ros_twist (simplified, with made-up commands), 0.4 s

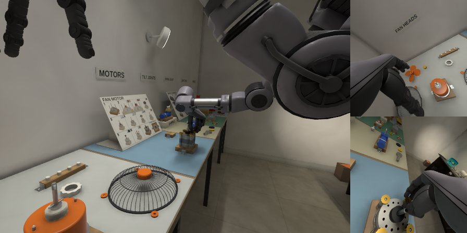R 436 -554 105, 1 0 -100, -63 -77 -1, 13, tips 14 33 123, 22 60 124, 5 62 124, -11 41 60, -27 38 54. L 603 157 394, 0 0 -100, -100 0 0, 96, tips 15 12 123, 26 -105 124, 5 -106 125, -16 -106 122, -40 -102 103. Base. Camera 406 342 360, 15 -97 -20, -99 -16 5

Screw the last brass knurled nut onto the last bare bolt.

right_twist: {linear: {x: -0.001, y: 0.001, z: 0.002}, angular: {x: 0.00, y: 0.02, z: -0.32}}
right_gripper: {position: 0.015}
right_thumb: {thumb_x: -0.001, thumb_y: -0.008, thumb_z: 0.001}
right_index: {index_x: 0.000, index_y: 0.005, index_z: 0.001}
right_middle: {middle_x: 0.000, middle_y: 0.006, middle_z: 0.001}
right_ring: {ring_x: 0.000, ring_y: 0.000, ring_z: 0.000}
right_little: {little_x: 0.000, little_y: 0.000, little_z: 0.000}
left_twist: {linear: {x: 0.000, y: 0.000, z: 0.000}, angular: {x: 0.00, y: 0.00, z: 0.00}}
left_gripper: {position: 0.096}
left_thumb: {thumb_x: 0.000, thumb_y: 0.000, thumb_z: 0.000}
left_index: {index_x: 0.000, index_y: 0.000, index_z: 0.000}
left_middle: {middle_x: 0.000, middle_y: 0.000, middle_z: 0.000}
left_ring: {ring_x: 0.000, ring_y: 0.000, ring_z: 0.000}
left_little: {little_x: 0.000, little_y: 0.000, little_z: 0.000}
cmd_vel: {linear: {x: 0.000, y: 0.000}, angular: {z: 0.000}}
